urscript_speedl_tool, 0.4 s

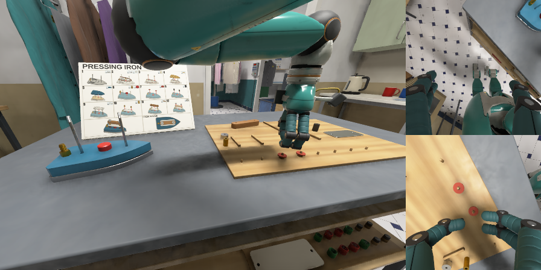R 214 158 316, 0 100 0, -30 0 -95, 25, tips 0 -22 129, 12 21 130, -12 21 130. L -277 -97 -71, 1 100 0, 62 0 78, 126, tips 0 75 145, 12 -74 147, -12 -74 147. Base. Head -52 23. Camera 211, 0 39 92, 100 0 0

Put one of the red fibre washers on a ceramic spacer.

speedl(in_tool([0.000, 0.000, 0.000, 0.00, 0.00, 0.00]), a=5) # right
rq_move(204) # right
set_thumb([0.000, 0.000, 0.000]) # right
set_index([0.000, 0.000, 0.000]) # right
set_middle([0.000, 0.000, 0.000]) # right
speedl(in_tool([0.000, 0.000, 0.000, 0.00, 0.00, 0.00]), a=5) # left
rq_move(0) # left
set_thumb([0.000, 0.000, 0.000]) # left
set_index([0.000, 0.000, 0.000]) # left
set_middle([0.000, 0.000, 0.000]) # left
set_base([0.013, 0.013, -0.075])
set_head([0.00, 0.00])
